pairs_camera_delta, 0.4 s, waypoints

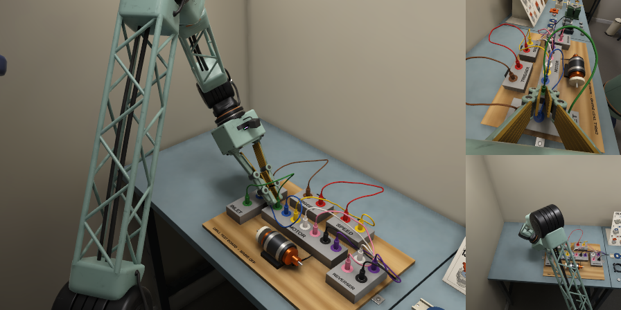R 111 113 1323, 47 88 2, -72 40 -56, 11. Camera 897, -4 -84 -55

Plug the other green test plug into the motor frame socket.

grip=+19
